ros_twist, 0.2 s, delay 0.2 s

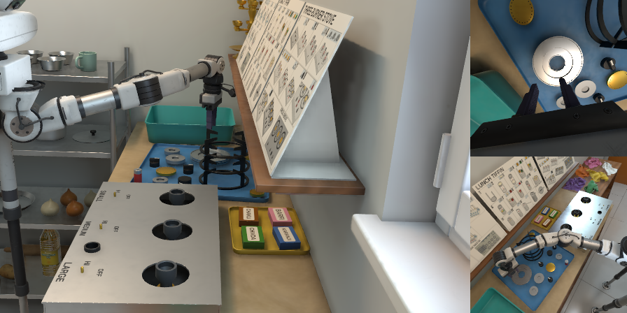R 779 410 135, -1 0 -100, -27 -96 0, 42. Base. Camera 767 -1458 667, 5 94 -33, 100 -4 5

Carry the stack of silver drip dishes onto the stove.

twist: {linear: {x: 0.006, y: 0.016, z: -0.100}, angular: {x: -0.02, y: -0.01, z: 0.16}}
gripper: {position: 0.042}
cmd_vel: {linear: {x: 0.000, y: 0.000}, angular: {z: 0.00}}
